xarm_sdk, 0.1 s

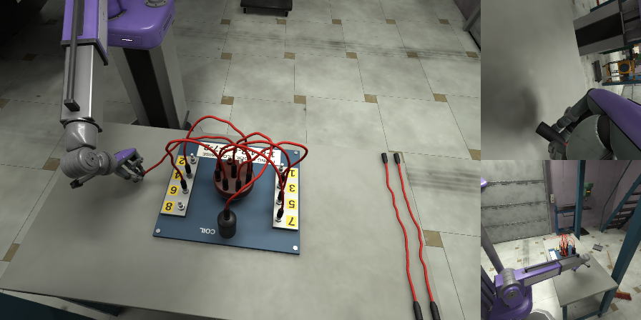R 602 258 45, 1 52 -85, -94 -28 -18, 9, tips 15 37 121, 23 61 123, 6 60 122, -8 28 66, -16 31 57. Base. Camera 1041 622 823, -57 -5 -82, -12 99 2
arm.set_servo_cartesian([601.6, 258.4, 45.0, -167.8, 29.5, -67.4])
arm.set_gripper_position(81)
arm.move_thumb(15.1, 36.8, 121.1)
arm.move_index(23.2, 61.5, 122.6)
arm.move_middle(6.3, 59.8, 122.4)
arm.move_ring(-7.7, 28.3, 65.9)
arm.move_little(-16.4, 30.6, 57.0)
base.move(0.0, 0.0, 0.0)

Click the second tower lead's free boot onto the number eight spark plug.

arm.set_servo_cartesian([603.7, 268.9, 93.1, -166.1, 31.4, -68.1])
arm.set_gripper_position(0)
arm.move_thumb(19.2, 63.8, 108.1)
arm.move_index(20.9, 46.9, 118.7)
arm.move_middle(5.4, 46.2, 116.1)
arm.move_ring(-7.7, 28.3, 62.9)
arm.move_little(-16.1, 30.5, 57.0)
